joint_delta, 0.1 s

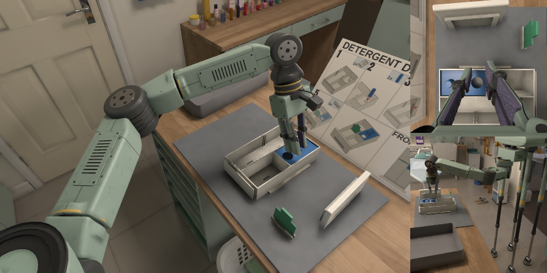R joints -38 96 79 77 66 93 64, 797 -89 928, -11 -37 -92, -96 27 1, 24. Torso joints 619. Camera 319 -242 1429, 50 51 -70, 66 -75 -8

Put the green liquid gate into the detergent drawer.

R459501488615484481420500
